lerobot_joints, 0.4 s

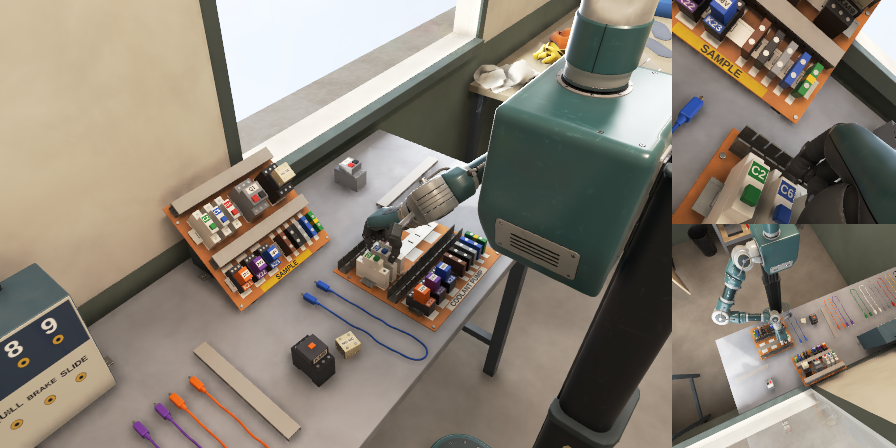R joints 31 48 -80 119 0 -69 83, 403 -96 65, 2 2 -100, 100 1 2, 26, tips 15 17 124, 15 73 126, 6 45 62, -10 43 55, -22 42 51. Torso joints 845. Base. Camera -97 597 883, 51 -56 -65, -75 -66 -3
{"j1.pos": 31.2, "j2.pos": 48.1, "j3.pos": -80.2, "j4.pos": 118.6, "j5.pos": 0.3, "j6.pos": -69.0, "j7.pos": 83.3, "grip.pos": 27, "thumb_x.pos": 15.0, "thumb_y.pos": 17.4, "thumb_z.pos": 124.0, "index_x.pos": 15.3, "index_y.pos": 72.5, "index_z.pos": 125.5, "middle_x.pos": 6.2, "middle_y.pos": 45.0, "middle_z.pos": 62.2, "ring_x.pos": -9.7, "ring_y.pos": 43.0, "ring_z.pos": 55.5, "little_x.pos": -22.0, "little_y.pos": 42.0, "little_z.pos": 50.6, "t1.pos": 845.5, "forward.pos": 0.0, "left.pos": 0.0, "turn_left.pos": 0.0}

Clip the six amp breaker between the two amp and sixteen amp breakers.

{"j1.pos": 31.6, "j2.pos": 48.6, "j3.pos": -79.7, "j4.pos": 120.2, "j5.pos": 1.1, "j6.pos": -70.2, "j7.pos": 82.7, "grip.pos": 32, "thumb_x.pos": 15.0, "thumb_y.pos": 13.9, "thumb_z.pos": 124.0, "index_x.pos": 15.2, "index_y.pos": 76.5, "index_z.pos": 125.6, "middle_x.pos": 6.2, "middle_y.pos": 44.2, "middle_z.pos": 62.7, "ring_x.pos": -9.8, "ring_y.pos": 43.2, "ring_z.pos": 55.2, "little_x.pos": -21.3, "little_y.pos": 41.2, "little_z.pos": 51.4, "t1.pos": 845.4, "forward.pos": -0.1, "left.pos": -0.2, "turn_left.pos": 0.0}
